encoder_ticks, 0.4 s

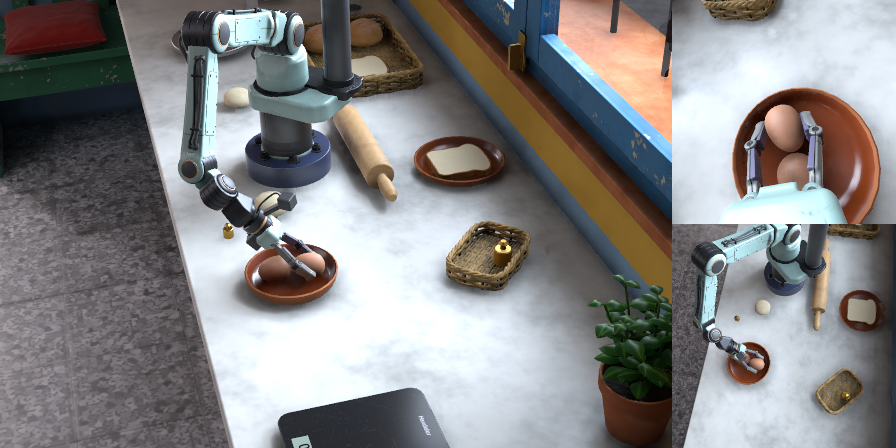R joints -8 61 4 99 -43 27 91, 305 233 32, -33 61 -72, 88 47 0, 42. Camera 1598 1101 1137, -71 -44 -55, -51 86 -4
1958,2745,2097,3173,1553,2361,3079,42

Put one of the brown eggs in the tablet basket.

1927,2624,2140,3275,1581,2306,3167,38
